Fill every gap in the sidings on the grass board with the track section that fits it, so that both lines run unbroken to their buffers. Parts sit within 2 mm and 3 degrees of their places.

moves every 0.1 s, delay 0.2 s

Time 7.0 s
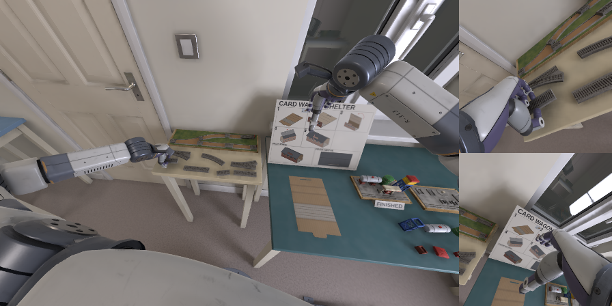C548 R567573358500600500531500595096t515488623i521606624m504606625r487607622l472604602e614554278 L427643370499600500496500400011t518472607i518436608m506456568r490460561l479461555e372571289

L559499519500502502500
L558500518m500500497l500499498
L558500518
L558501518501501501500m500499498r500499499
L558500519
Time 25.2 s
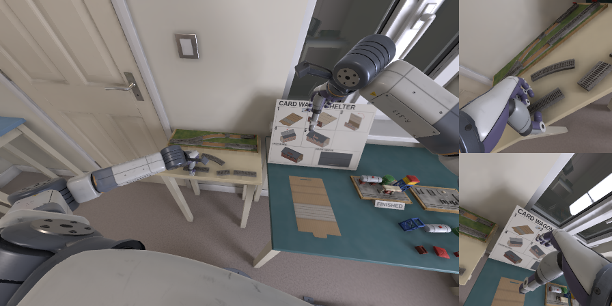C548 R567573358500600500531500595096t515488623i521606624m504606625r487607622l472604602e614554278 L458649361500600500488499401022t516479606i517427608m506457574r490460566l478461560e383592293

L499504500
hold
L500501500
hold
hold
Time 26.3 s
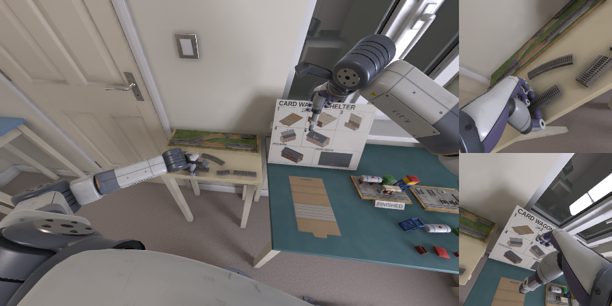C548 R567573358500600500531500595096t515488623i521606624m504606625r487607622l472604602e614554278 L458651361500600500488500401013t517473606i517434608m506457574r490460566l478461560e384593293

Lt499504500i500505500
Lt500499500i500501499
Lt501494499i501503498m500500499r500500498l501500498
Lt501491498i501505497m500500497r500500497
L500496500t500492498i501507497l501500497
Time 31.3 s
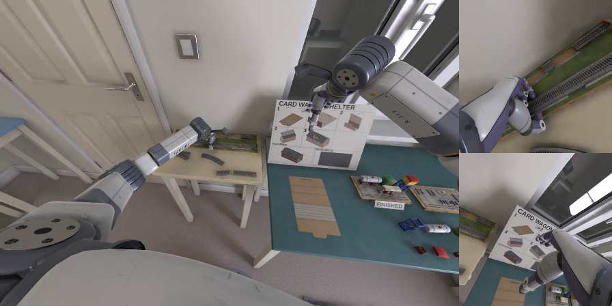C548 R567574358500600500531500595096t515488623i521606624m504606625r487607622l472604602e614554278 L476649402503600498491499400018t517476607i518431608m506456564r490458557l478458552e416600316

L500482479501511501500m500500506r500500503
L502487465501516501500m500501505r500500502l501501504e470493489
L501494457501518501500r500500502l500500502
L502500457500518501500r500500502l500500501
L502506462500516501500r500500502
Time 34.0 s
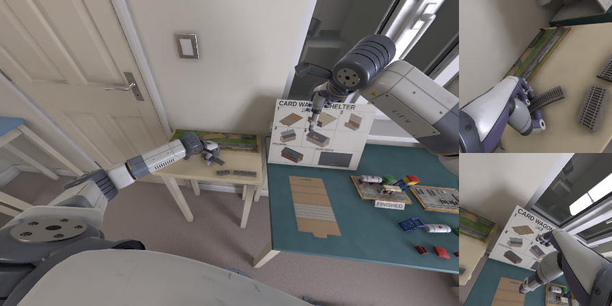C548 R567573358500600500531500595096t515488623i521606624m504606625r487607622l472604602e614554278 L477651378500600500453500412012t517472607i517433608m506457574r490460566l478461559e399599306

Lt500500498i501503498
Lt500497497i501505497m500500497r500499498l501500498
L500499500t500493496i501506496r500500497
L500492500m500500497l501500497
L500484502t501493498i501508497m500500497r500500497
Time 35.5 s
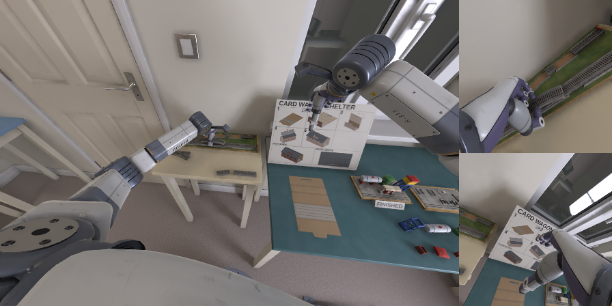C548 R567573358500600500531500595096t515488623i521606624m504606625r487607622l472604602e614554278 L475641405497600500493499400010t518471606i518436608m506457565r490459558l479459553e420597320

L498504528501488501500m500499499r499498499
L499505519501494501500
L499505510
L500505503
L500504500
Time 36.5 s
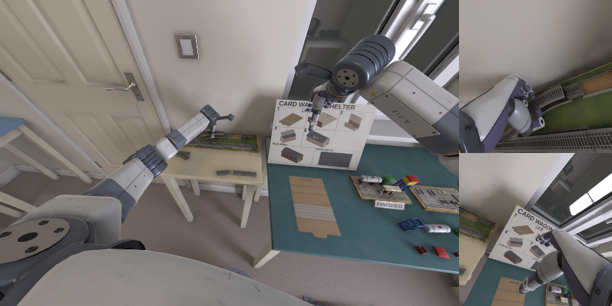C548 R567574358500600500531500595096t515488623i521606624m504606625r487607622l472604602e614554278 L474644419495600499514500401011t518471606i518436608m506455563r490457556l478459551e433594326

L500504500501501499500
L500508500
L501508500501501499500
L502505500
L502503500501500498500
L500503500501500497500
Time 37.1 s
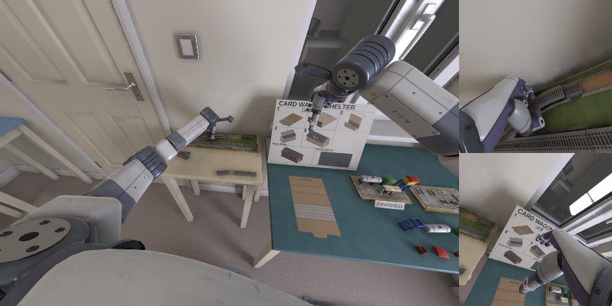C548 R567574358500600500531500595096t515488623i521606624m504606625r487607622l472604602e614554278 L475647419496600501513501401011t518471606i518436608m506455563r490457556l478459551e433595325

L500504500501500496500
L499504499500500497500
L499503499500500498500
L499502499
hold
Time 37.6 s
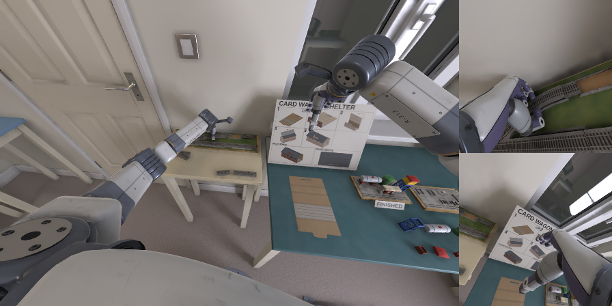C548 R567574358500600500531500595096t515488623i521606624m504606625r487607622l472604602e614554278 L475648419500600501513501401011t518471606i518436608m506455562r490457556l478459551e432596324

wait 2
Lt500496499i501504499
Lt500499500i500501500
L499501500t500502500i500498500
Lt499504500i499496500
hold
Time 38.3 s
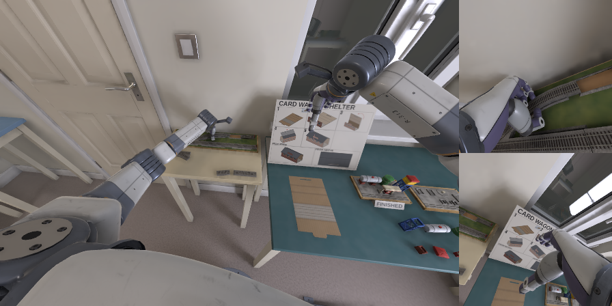C548 R567574358500600500531500595096t515488623i521606624m504606625r487607622l472604602e614554278 L475648419501600502513502401012t518472607i518435608m506455562r490457556l478459551e431597324

hold
Lt500502500i500499500
hold
L501496499m500500501r500501501l500500501
L501488498t500499500m500501505r500502504l500500503
L503482489m500502507l500501503
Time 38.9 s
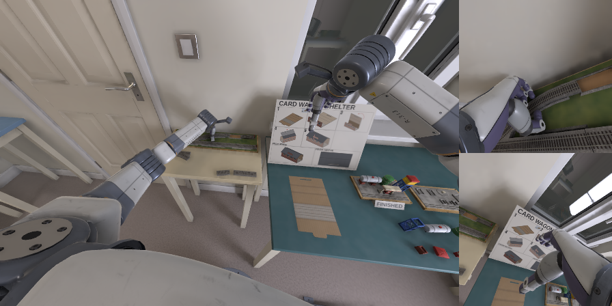C548 R567574358500600500531500595096t515488623i521606624m504606625r487607622l472604602e614554278 L474648418501600501513501401018t517476606i517431608m506455563r490457556l478459551e431597324

L506482474m500502508r500501506l501502505
L511488458m500500506l501501503
L513494447499501500500m500500505l500500503
L515498442r500500502l500500502e477512482
L515500440r500500502e479511482
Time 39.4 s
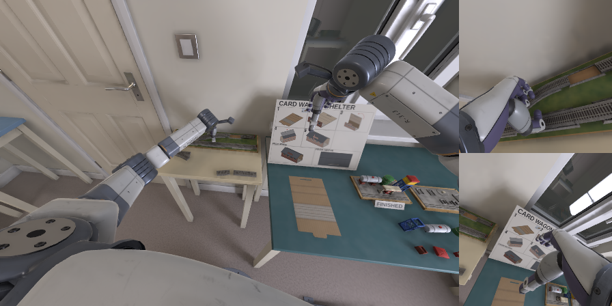C548 R567574358500600500531500595096t515488623i521606624m504606625r487607622l472604602e614554278 L479642402501600501513501401016t517475606i517431608m506457573r490459563l478460557e423600319

L516500439r500500502e483511483
L516501439499501500500r500500502l501500501
L516501440
L515501442r500501501
L514503448499500501500l500501501
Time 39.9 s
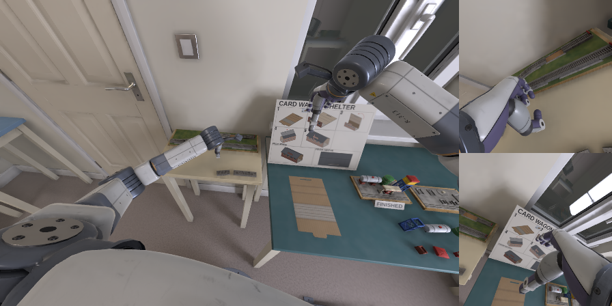C548 R567574358500600500531500595096t515488623i521606624m504606625r487607622l472604602e614554278 L485641375501600501512501401016t517475606i517431608m506457574r490459565l479460559e415606310

L512506456
L509509468499501500500
L505511480499501500500
L502510489
L501506496
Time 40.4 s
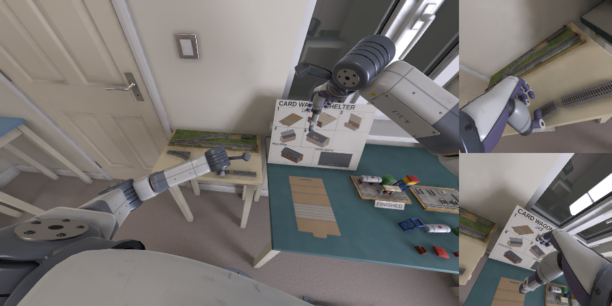C548 R567574358500600500531500595096t515488623i521606624m504606625r487607622l472604602e614554278 L490645356500600500511500401016t517475606i517431608m506457574r490460566l478461560e415611304

L501503499
L500502500
L500501500
hold
hold
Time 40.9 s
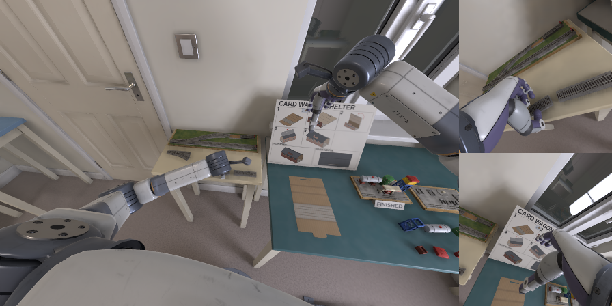C548 R567574358500600500531500595096t515488623i521606624m504606625r487607622l472604602e614554278 L490646355500600500511500401016t517475606i517431608m506457574r490460566l478461560e415612304

L500504500
L500508500e498499500
L500511500
L500510501
L500508500
L500505500
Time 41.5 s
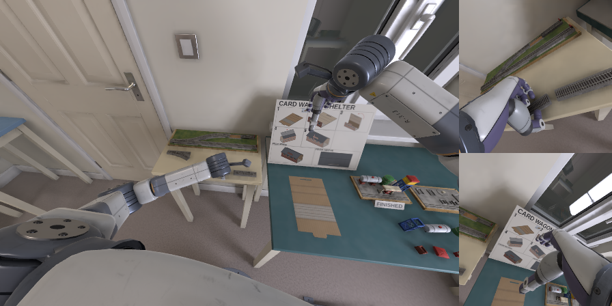C548 R567574358500600500531500595096t515488623i521606624m504606625r487607622l472604602e614554278 L491650355500600500511500401016t517475606i517431608m506457574r490460566l478461560e414612303

hold
hold
L500500500
hold
hold
Lt500495500i500505500
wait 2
Lt500502500i500501500
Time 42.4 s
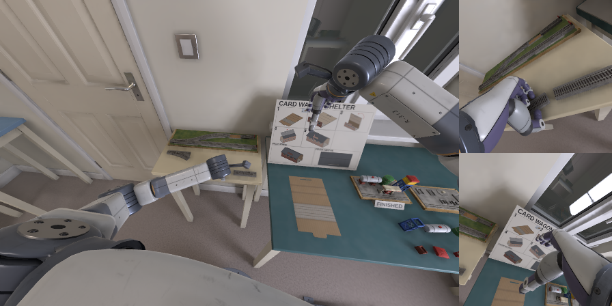C548 R567574358500600500531500595096t515488623i521606624m504606625r487607622l472604602e614554278 L491651355500600500511500401011t517472606i517434608m506457574r490460566l478461560e414612303

Lt500499499i501503498m500500499r500500499l501500499
Lt500496498i501506497m500500497r500500497l501500497
Lt500493497i501507496
Li501506498m500500497r500500497
L500496500500501500500t501492497i501508497m500500497r500500497l501499497
L500488501m500500497
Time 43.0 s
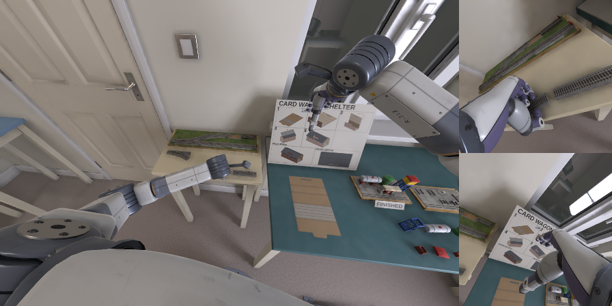C548 R567574358500600500531500595096t515488623i521606624m504606625r487607622l472604602e614554278 L491651355500600500511500401011t517472606i518436607m506457571r490460563l479461557e414612303

L502479509500502501500m500500497r500500497
L506475522500503502500m500500497r500499497l500500498
L510479537499504502500
L513487550499505502500m500500497r500499497l500500498
L514495557500505503500e526485526
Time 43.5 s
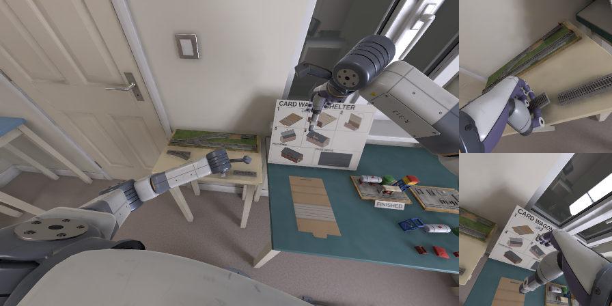C548 R567574358500600500531500595096t515488623i521606624m504606625r487607622l472604602e614554278 L492642363498600500507500400010t518471606i518435608m506457566r490460559l479460553e418609309

L515498560500505503500e528484526
L515499560501505503500m500499498r500499499l500499499e531483524
L516500560501506502500e534483522
L515500559501506502500
L515501557501505502500m500499499r499499499l500499499
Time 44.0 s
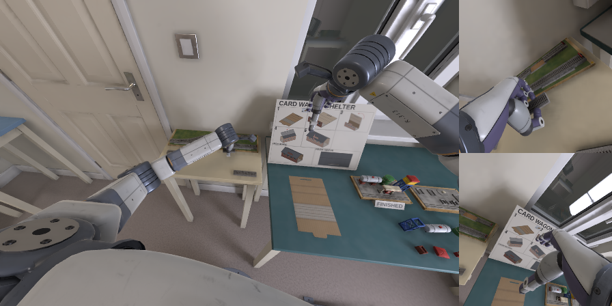C548 R567573358500600500531500595096t515488623i521606624m504606625r487607622l472604602e614554278 L499641388494600499499499400011t518471606i518435608m506456564r490459557l479460552e432601320

L513501551501505502500
L511502544501504502500
L508503534501503502500
L507505524501502501500
L504506514
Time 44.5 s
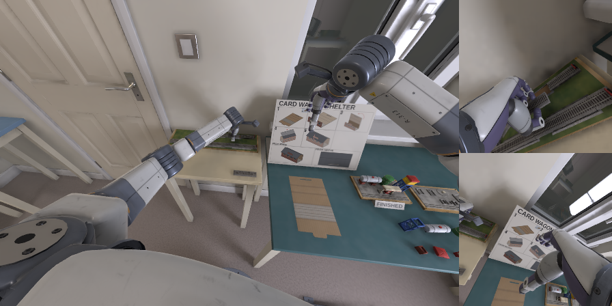C548 R567574358500600500531500595096t515488623i521606624m504606625r487607622l472604602e614554278 L505641414490599500490499400011t518471606i518435608m506455562r490458556l478459551e451592328

L502506506501501500500
L500505501
L500503500
L500502500
hold
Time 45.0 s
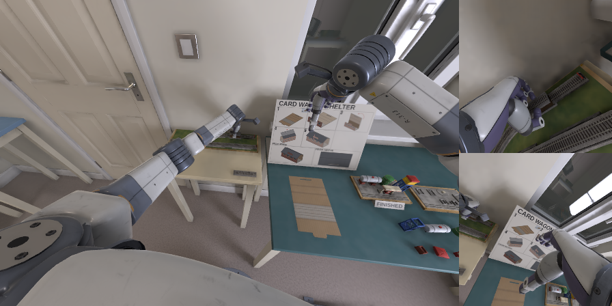C548 R567574358500600500531500595096t515488623i521606624m504606625r487607622l472604602e614554278 L506644418489599501489500401011t518471606i518435608m506455562r490458556l478459551e456590329

L500501500
hold
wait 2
L499501500497501499500
L499502499495502497500
L499503500496502498500
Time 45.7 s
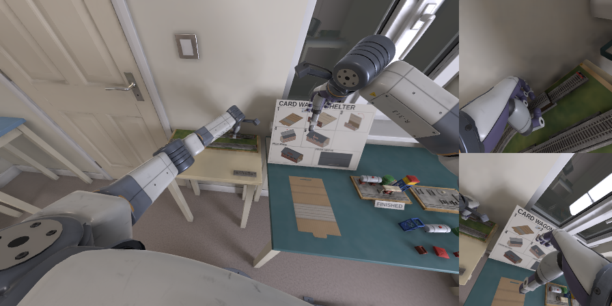C548 R567574358500600500531500595096t515488623i521606624m504606625r487607622l472604602e614554278 L506644418489599501489500401011t518471606i518435608m506455562r490458556l478459551e456590329

L500505500
L501505500
L502503500500500499500
L502502500500500496500
L500503500499500493500
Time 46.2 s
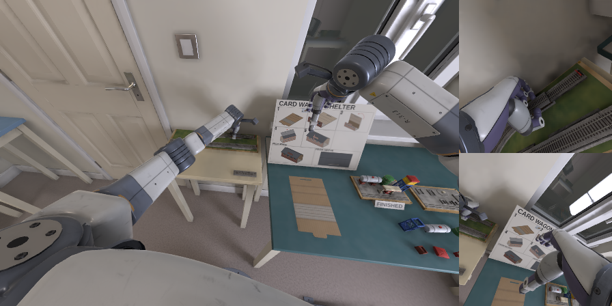C548 R567574358500600500531500595096t515488623i521606624m504606625r487607622l472604602e614554278 L506646417492600497487495401011t518471606i518435608m506455562r490458556l478459551e457589329

L499504500499500492500
L499505500499500493500
L499505500
L499504500500500498500
hold
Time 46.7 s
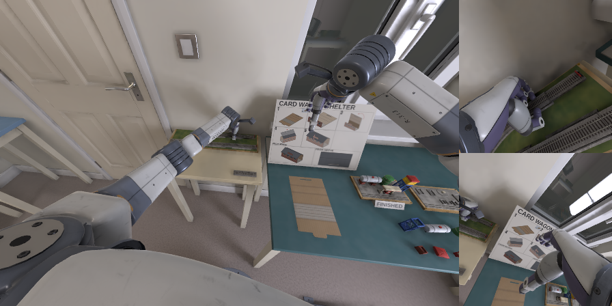C548 R567574358500600500531500595096t515488623i521606624m504606625r487607622l472604602e614554278 L506648417502600495486496401011t518471606i518435608m506455562r490458556l478459551e454592328

hold
hold
Lt500496499i501504499
L499501500t499500500i500500501
Lt500502500i500498500
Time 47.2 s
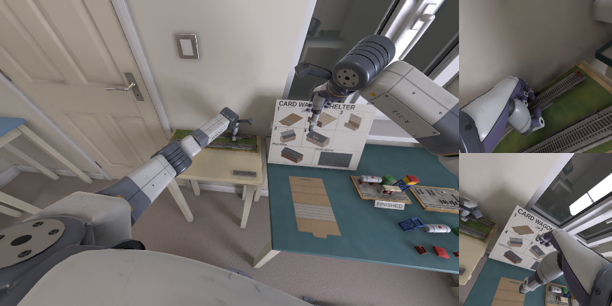C548 R567574358500600500531500595096t515488623i521606624m504606625r487607622l472604602e614554278 L506648417503600496486496401011t518471606i518435608m506455562r490458556l478459551e453592328

Lt499505500i499495500
Lt500506502i499495500
Lt500504500i499495500
Li499495501
Li499494501
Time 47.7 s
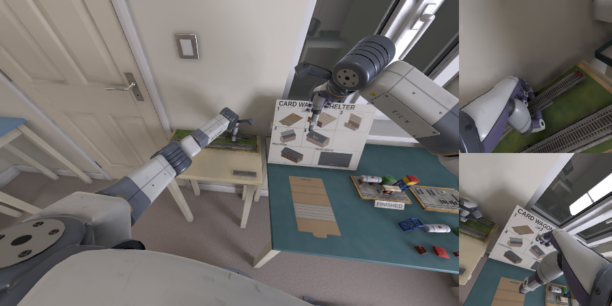C548 R567573358500600500531500595096t515488623i521606624m504606625r487607622l472604602e614554278 L506648417503600496486496401017t517476607i517434607m506455562r490458556l478459551e453592328

hold
Li499493502
L500496502
L500489502i499493502
L500477502i499493502
L500463501i499494500
